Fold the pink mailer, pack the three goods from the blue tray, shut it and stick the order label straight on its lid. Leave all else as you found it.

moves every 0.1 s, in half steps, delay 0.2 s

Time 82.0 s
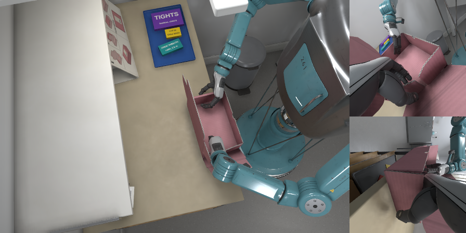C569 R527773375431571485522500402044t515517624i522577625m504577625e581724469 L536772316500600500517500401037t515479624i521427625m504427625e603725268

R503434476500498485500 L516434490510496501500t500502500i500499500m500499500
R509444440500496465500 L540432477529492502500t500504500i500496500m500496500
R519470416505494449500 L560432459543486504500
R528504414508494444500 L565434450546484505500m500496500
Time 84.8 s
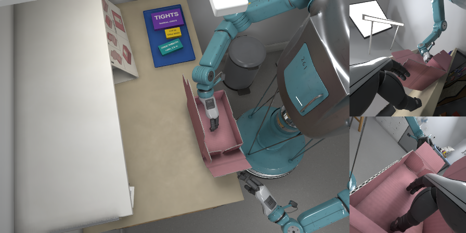C569 R534780355500600498524498403085t515496624i522596625m504596625e560722439 L563770285442558557537581455061t515491624i521415625m504415625e655737273

Rm498503500
L495498503501502498500
L481482513499512498500
Rt500506500 L465466525499524496500
L455458531499530496500
L457458533497530495500
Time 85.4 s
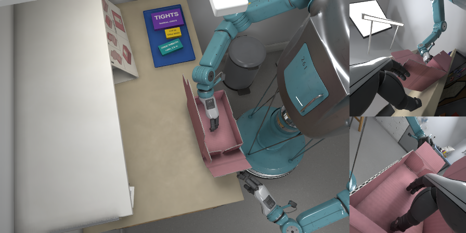C569 R534780355500600498524498403085t515496624i522596625m503597625e560722439 L561769286444559558536581453061t515491624i521415625m504415625e654737272

Rt500507501m500502501 L459464538497526497500
L462470543494522498500
Rm500501501 L463474545494520498500
L464478552496518501500
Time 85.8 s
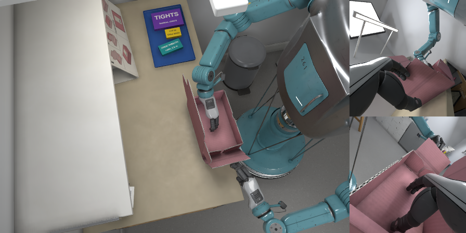C569 R534780355500600498524498403085t515496624i522596625m504597625e560722439 L553760294459562567528579445061t515491624i521415625m504415625e642735267

L458486571496514505500
L452496584493512510500
L457508575485518516500
Rm500500501 L464516556475520522500e449494510
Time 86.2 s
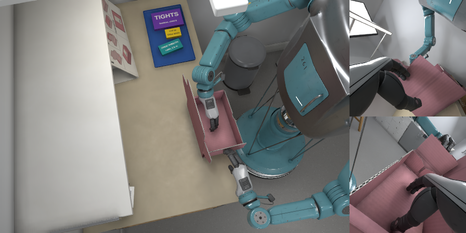C569 R534780355500600498524498403085t515497624i522596625m504597625e560722439 L546756306467564570520577439061t515491624i521415625m504415625e631736268

Rt499508501 L474520538463510525500i501499500
L479520527457496527500
Rm499500501 L488522519452486527500
L491524516449480524500t500498500i500502500m500503500
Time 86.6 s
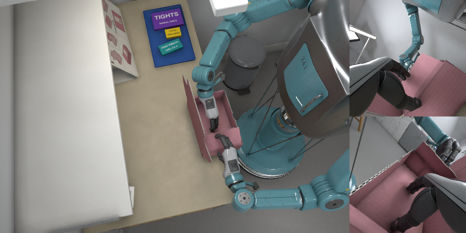C569 R534780355500600498524498403085t516496624i522596625m504597625e560722439 L538759318465570562502566425061t515491624i521415625m504415625e622736271

Rt499508502 L494526513449478522500t501494500i499504500m500502500
L496528513453476519500t501491500i499506500m500502500
Rt499509502 L501530511459476519500m500501500
L506528508465478519500t501492500i500505500m500502500
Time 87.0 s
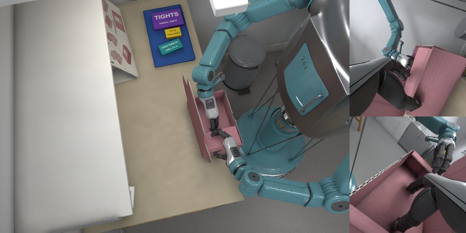C569 R534780355500600498524498403085t515497624i522596625m504597625e560722439 L536763321446579529503536407060t515491624i522415625m504416625e628736270

Rt499504501i499499500 L507528504472482517500t501491500i500505500m500503500
Rt500506501i499497501m500498500 L506528502478484512500t502490500i500505500m500503500
Rt500509501i499494501m500497500 L505526497483486507500t502489499i500506499m500504499
Rt500513501i500492501m500496500 L503524497486490504500t502489498i500507499m500504499
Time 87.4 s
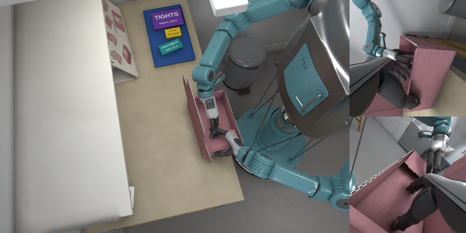C569 R534780355500600498524498403084t515497625i521596625m504597626e560722439 L536768321433574500514512402053t514486624i521419625m504418625e636739272

Rt500514501 L501518496t502488498i500508499m500505499
L501512498498498499500t502488498i500509499m500505499
R501520504498500499500t500511501i500497500 Lt503487498i500509499m500504500
R501520504t500507501i500501500 Lt504486498i500509499m500504500
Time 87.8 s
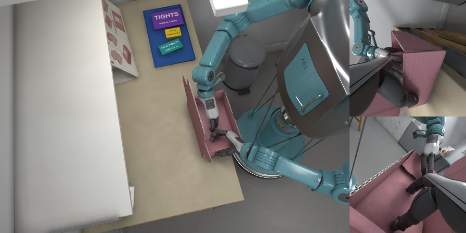C569 R534780355500600499524499403080t515498625i521591626m504595625e559722439 L537771320430570488521504402043t513481624i521423625m504423624e640741277

Rt499504500i500503500m500501500 Lt504484498i500509499m500503500
Rt499503500 Lt504483497i500509499m500504500
Rt499501500i500505499 Lt504481496i500509498m500504499
Rm500501500 L500512500499498498500t504480495i500510498m500504499
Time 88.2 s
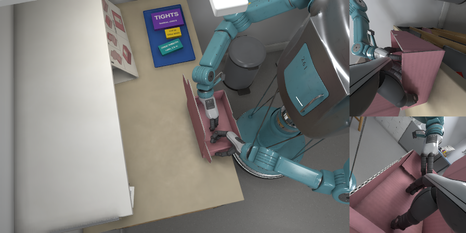C569 R534780355500600499524499403077t516499625i521589626m504594625e559722439 L537771320429570487522504402035t513479624i520429625m504428624e640741277

Rt499500500i500504499 L502516499497498497500t505478495i500510498m500504499
Rm500502500 L502518499497498495500t505479495i500510498
Ri500501500 L502518499497498495500t506479495i500509498m500503500
Ri500501500 L502516499497496495500t507479494i500510498m500503500
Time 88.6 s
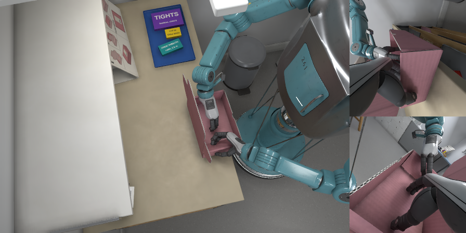C569 R534780355500600499523499403081t516498625i521594625m504593625e559722439 L538772318430569485523502403025t512474623i521434624m504433623e641741278

L502512499t507479494i500510498m500504500
Rt499500500 L503510497t507479493i500511497m500504499
L504508495t507478493i500513496m500504499
L504508493t507477492i499515495m500504499
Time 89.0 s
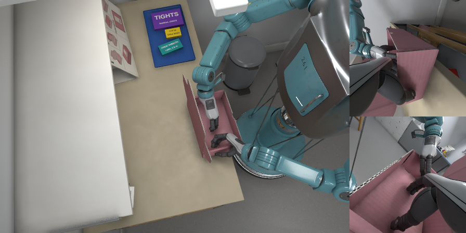C569 R534780355500600499523499403081t516498625i521595625m504594625e559722439 L538773317431570482525500403018t512469623i521436624m504436623e642741278

L505508491t507476491i499517494m500505499
Lt507476491i499519494m500506499
Lt507475490i500520493m500507498
hold
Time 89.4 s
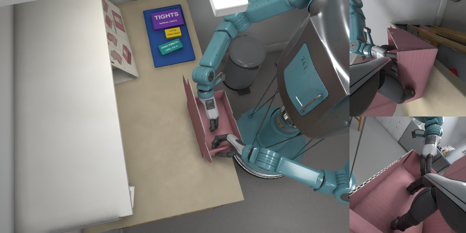C569 R534780355500600499523499403081t516498625i521595625m504594625e559722439 L538773316431570483525501403014t513466623i520435625m504438623e642741277

L502508494t507474489i499521492m500508497
hold
L502506494
L502502494
hold
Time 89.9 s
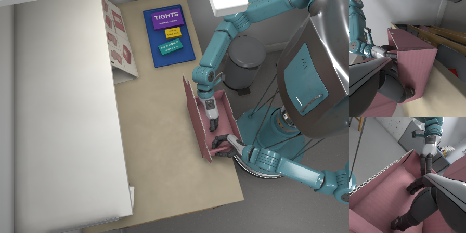C569 R534780355500600499523499403081t516498625i521595625m504594625e559722439 L538773316431570483525501403014t512465623i519435625m504438624e642741277

L499502496
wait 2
L499498496e502504507
L499496496
hold
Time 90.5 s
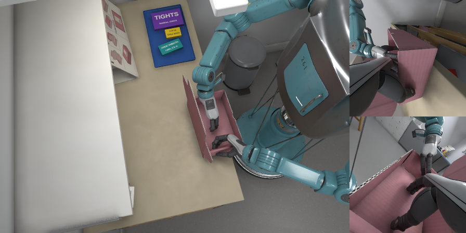C569 R534780355500600499524499403081t516498625i521595625m504594625e559722439 L539773316431570483525501403013t513465623i519435625m504438624e642741277

hold
hold
L499496496
L499494496
Lt504475489m501508496
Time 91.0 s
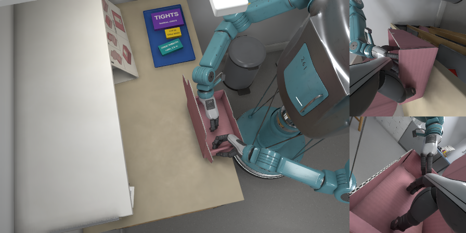C569 R534780354500600499524499403082t516498624i521595625m504595625e559722439 L539772316431571483525500403013t515465623i519436625m504439624e642741277

hold
hold
L497494495
L497492495
hold
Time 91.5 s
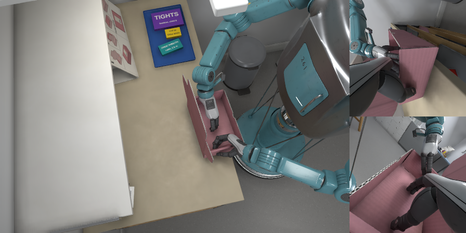C569 R534780354500600498524498403082t516498624i521595625m505595625e559722439 L539772316431571483525500403013t515465623i519436625m504439623e642741277

Lt503476490
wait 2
L497498495506500502500
L497498495511500503500
L498498493515498505500t502476490m500509496
